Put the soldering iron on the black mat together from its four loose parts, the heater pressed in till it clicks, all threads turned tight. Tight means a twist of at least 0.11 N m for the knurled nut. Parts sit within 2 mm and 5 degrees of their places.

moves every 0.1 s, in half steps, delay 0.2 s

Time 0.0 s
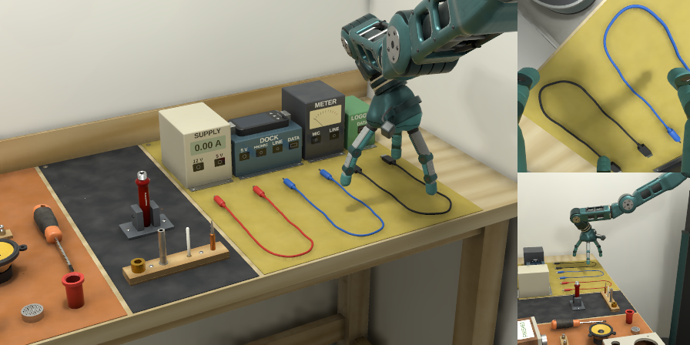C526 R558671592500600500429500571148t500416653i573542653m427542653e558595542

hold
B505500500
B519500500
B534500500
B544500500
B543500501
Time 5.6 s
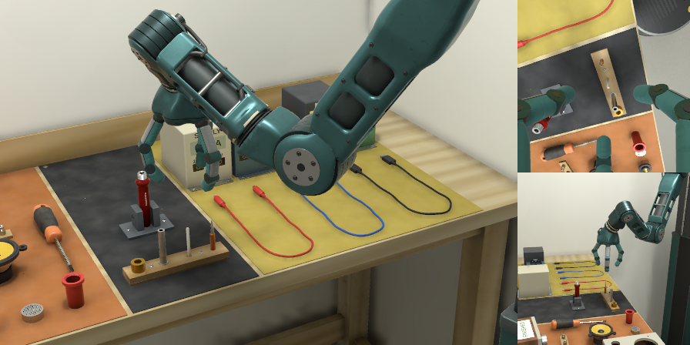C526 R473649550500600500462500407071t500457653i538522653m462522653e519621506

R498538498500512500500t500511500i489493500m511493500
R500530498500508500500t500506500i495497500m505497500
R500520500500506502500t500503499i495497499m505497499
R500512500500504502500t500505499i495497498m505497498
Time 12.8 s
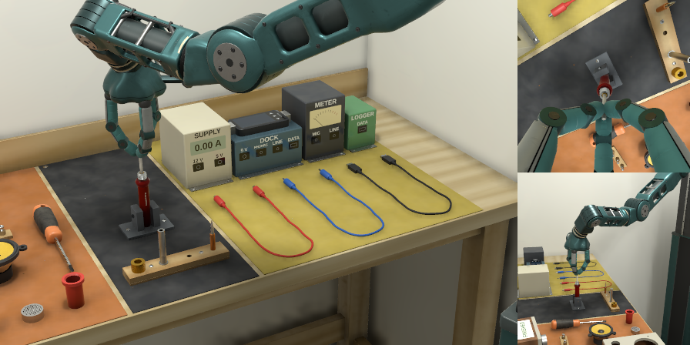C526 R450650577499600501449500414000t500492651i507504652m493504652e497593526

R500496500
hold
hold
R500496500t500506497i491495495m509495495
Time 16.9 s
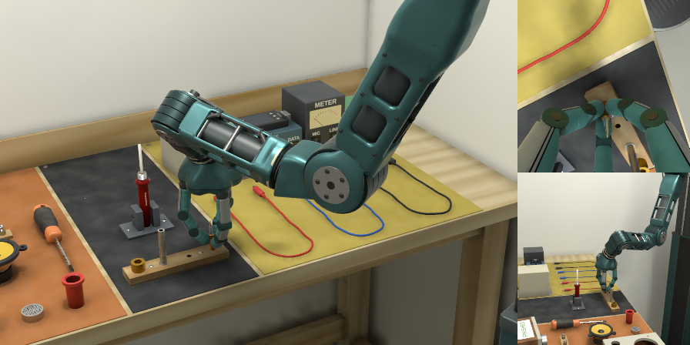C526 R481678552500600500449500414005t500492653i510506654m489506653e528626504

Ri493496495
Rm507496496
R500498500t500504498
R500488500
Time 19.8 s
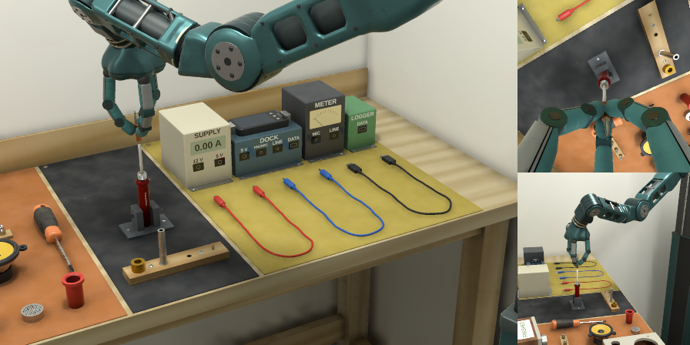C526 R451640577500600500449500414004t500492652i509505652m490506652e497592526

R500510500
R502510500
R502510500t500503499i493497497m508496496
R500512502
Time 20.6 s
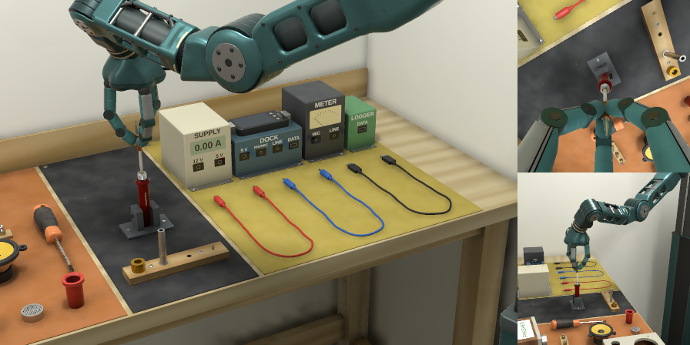C526 R451645577500600500449500414004t500492652i510506653m490506652e497593526

R502512500
R500510500
R500510500
hold
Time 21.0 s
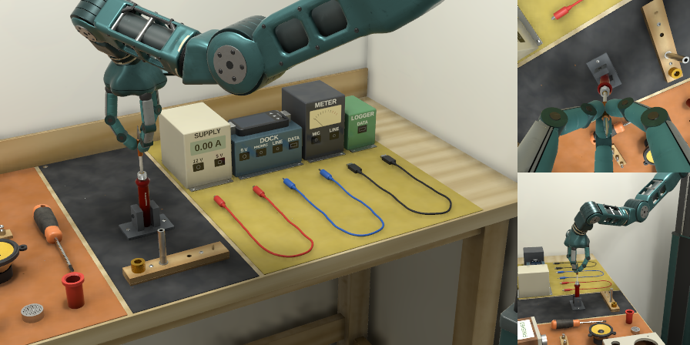C526 R451647577500600500449500414004t500492652i510505653m490506652e497594526

hold
hold
R500500500t500502499i496498498m504498498
R500498502t500501500i500500501m501500500
R500488500t500499500i501501500m499500500
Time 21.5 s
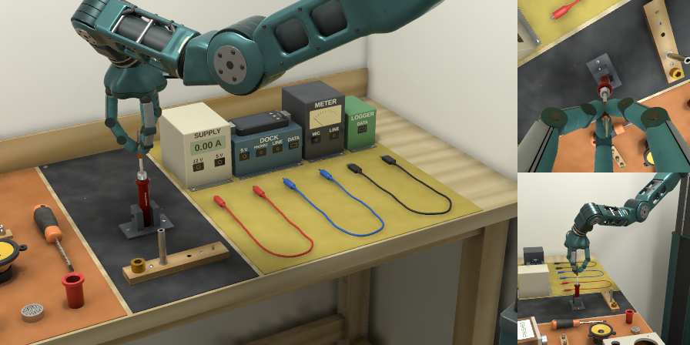C526 R451648577500600500449500414004t500492652i509505653m490506652e497594526

R502480496t500498500i501501500m499501500
R508478476t500497500i502501499m498501500
R515486452t500497500m498501500
R523498424t500490499i507504499m493504499
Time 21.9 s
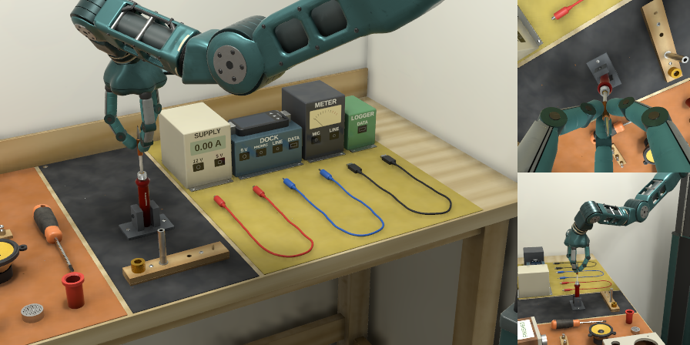C526 R451646577500600500449500414007t500490653i511506653m489507653e497594525

R529510406t500485499i511506500m488507499
R531526398t500487500i510506500m490506500
R531540404500498500500
R525554420
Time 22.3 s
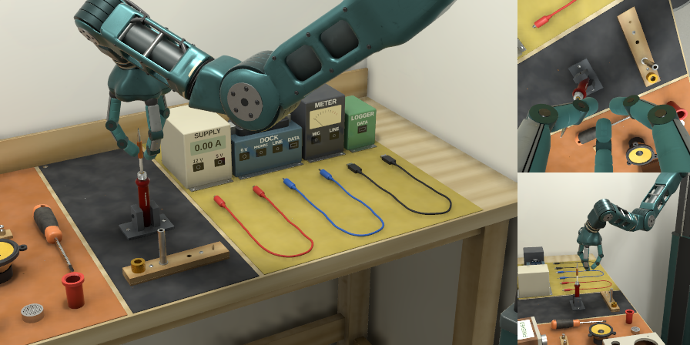C526 R455645563499600500449500414022t500481652i516509652m483510652e502605517

R519562440
R511560462498502498500
R506554480
R502540492
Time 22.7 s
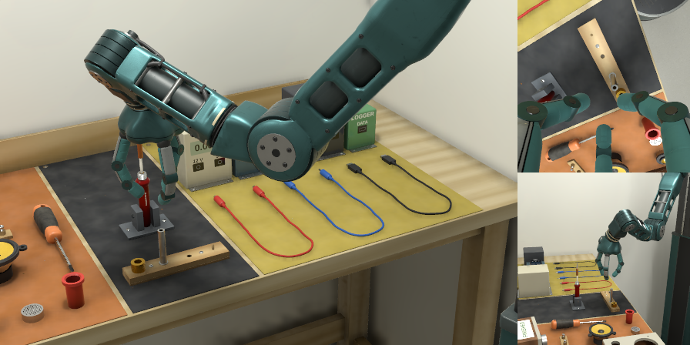C526 R461655545499600501450500414037t500473653i523513652m477514652e510617506

R500524498
R500510500
hold
hold
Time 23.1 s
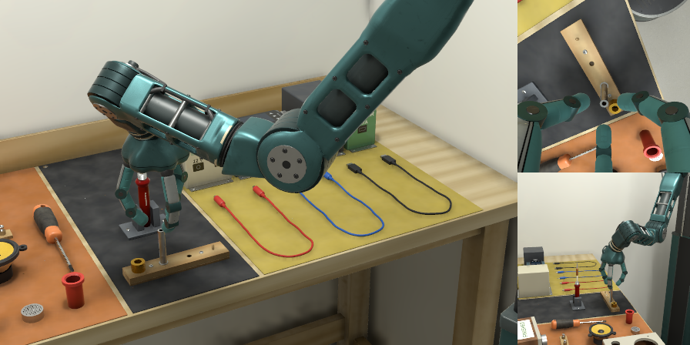C526 R461664543500600500449500414037t500473653i523513652m476514652e513619504

R502512500t500503500i498499500m502499500
R502524500t500505500i496498500m504498500
R502536500t500505500
R500540502t500505500i496498500m504497500
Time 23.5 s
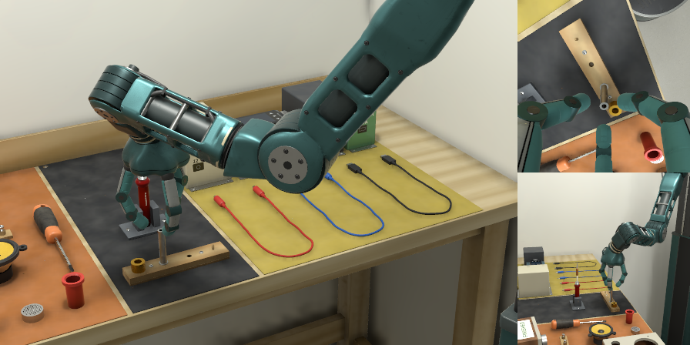C526 R462666543500600500449500414035t500475653i522513652m477513652e513619504

R500534500t500505500i496498500m504497500
R500522500t500505500i496498500m504497500
Rt500505500i496498500m504497500
R500502500t500505500i496498500m504497500
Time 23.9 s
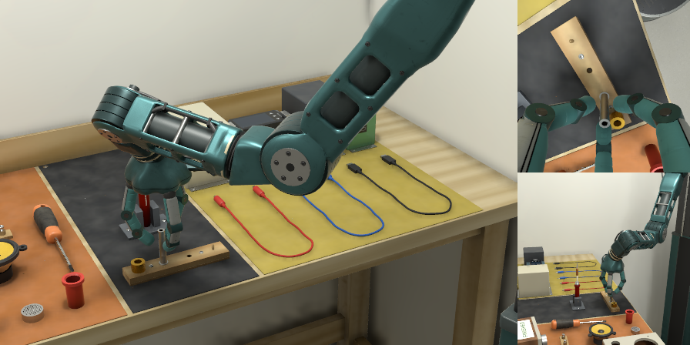C526 R462673543500600500449500414023t500481653i518510652m482510653e514619503

Rt500505500i496498500m505497500
Rt500505500i496497500m505497500
Rt500505500i496497500m505497500
Rt500505500i495497500m505497500
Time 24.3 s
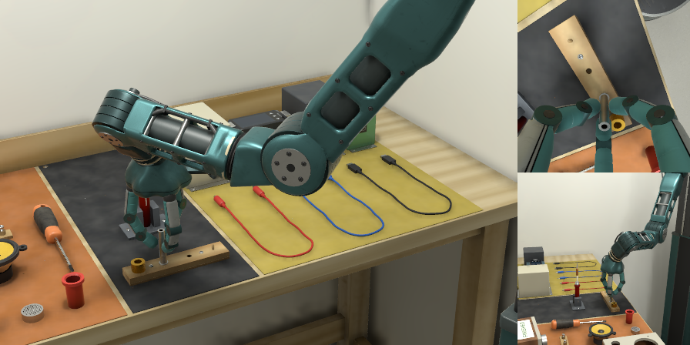C526 R462674543500600500449500414012t500487653i513508653m487508653e514619503

Rt500502499i497499499m503498499
Rt500505497i493496496m507496495
Rt500505496i492496495m508495494
hold
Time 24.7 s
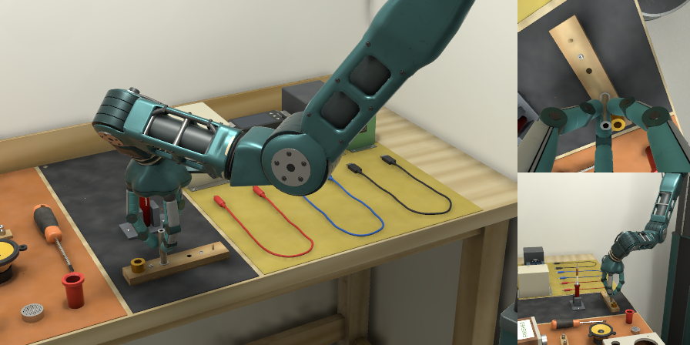C526 R462674543500600500449500414008t500490653i512507653m489506654e514619503

Rm507496496
hold
R500498500
R500488500
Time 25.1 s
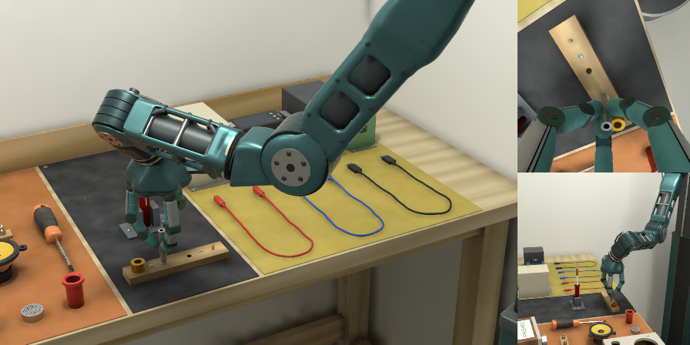C526 R462674543500600500449500414007t500490652i511506653m489506652e514619503

R500474500
R498450502500498500500
R498428504500492500500
R496410510500484500500
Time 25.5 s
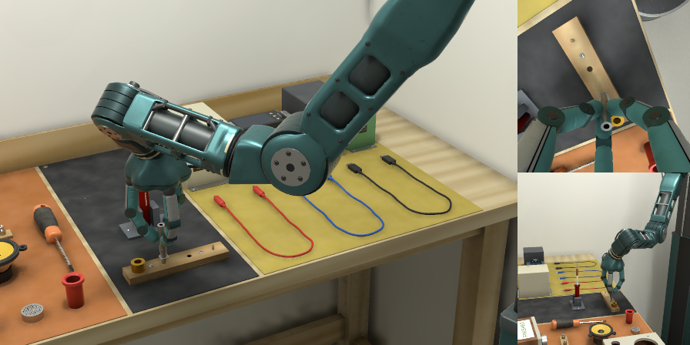C526 R462670543500600500449500414007t500490652i511506653m489506652e514619503

R496402518500478500500
R492400528500478500500
R489404538500482500500
R483412552
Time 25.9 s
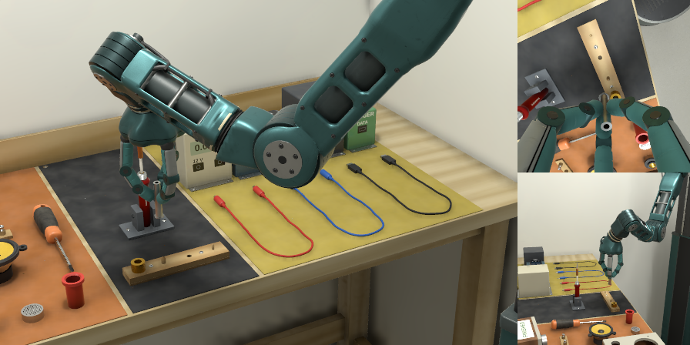C526 R461651545499600500460500408007t500490652i511506653m489506652e512617505

R479418562
R477432572500508500500
R475446578500516500500
R477464572500524500500
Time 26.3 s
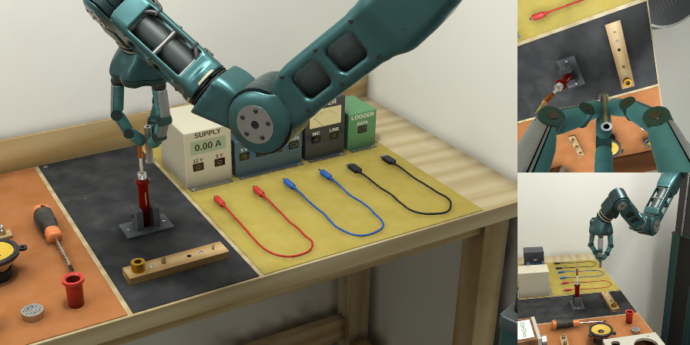C526 R457633557500600500465500406007t500490652i511506653m489506652e504609513

R481480560500524500500
R485492548502518500500
R487498542
R490502530
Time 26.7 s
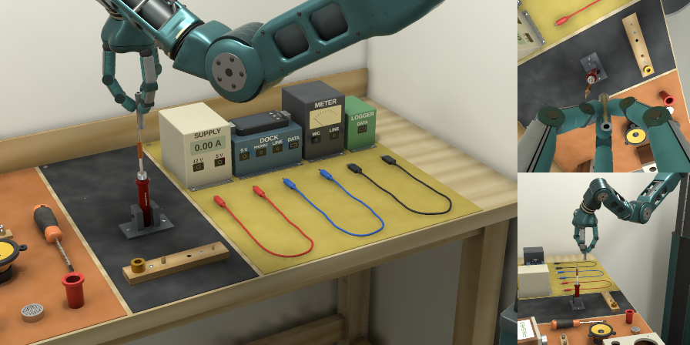C526 R453627571500600500451500413007t500490652i511506653m489506652e497595523

R494506518500500502500
R496504508
hold
hold
